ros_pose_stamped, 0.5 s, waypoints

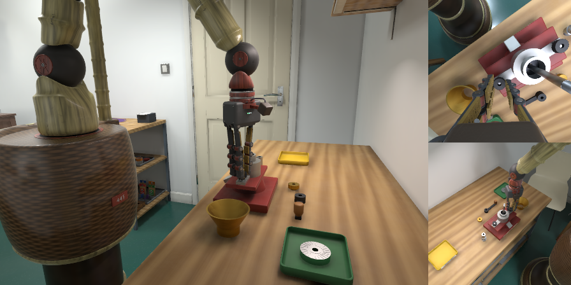R 531 120 112, 0 0 -100, 44 90 0, 24. Base. Camera 755 -520 346, -42 88 -23, 91 42 -3
pose: {position: {x: 0.5314, y: 0.1203, z: 0.1123}, orientation: {x: -0.225, y: -0.974, z: 0.000, w: 0.001}}
gripper: {position: 0.0243}
base: {forward: 0.0000, left: 0.0000, turn_left: 0.000}

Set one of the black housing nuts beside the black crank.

pose: {position: {x: 0.5306, y: 0.1205, z: 0.1156}, orientation: {x: 0.006, y: -1.000, z: 0.000, w: 0.002}}
gripper: {position: 0.0146}
base: {forward: -0.0002, left: 0.0001, turn_left: 0.000}
